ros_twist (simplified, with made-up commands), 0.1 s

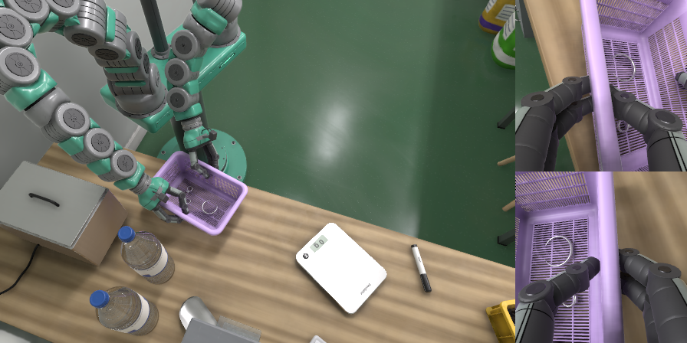R 463 -463 865, 60 17 -78, 10 -99 -14, 0, tips 0 -9 145, 12 7 146, -12 6 146. L 436 -313 864, 61 -38 -69, -10 -91 41, 0, tips 0 9 146, 12 -8 146, -12 -8 146. Camera 862 -660 1816, -28 40 -87, 81 58 1

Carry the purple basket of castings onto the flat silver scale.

right_twist: {linear: {x: -0.004, y: 0.006, z: 0.147}, angular: {x: 0.00, y: 0.00, z: 0.00}}
right_gripper: {position: 0.000}
right_thumb: {thumb_x: 0.000, thumb_y: 0.000, thumb_z: 0.000}
right_index: {index_x: 0.000, index_y: -0.009, index_z: -0.002}
right_middle: {middle_x: 0.000, middle_y: 0.000, middle_z: 0.000}
left_twist: {linear: {x: 0.001, y: -0.001, z: 0.146}, angular: {x: 0.00, y: 0.00, z: 0.00}}
left_gripper: {position: 0.000}
left_thumb: {thumb_x: 0.000, thumb_y: 0.000, thumb_z: 0.000}
left_index: {index_x: 0.000, index_y: 0.000, index_z: 0.000}
left_middle: {middle_x: 0.000, middle_y: 0.000, middle_z: 0.000}
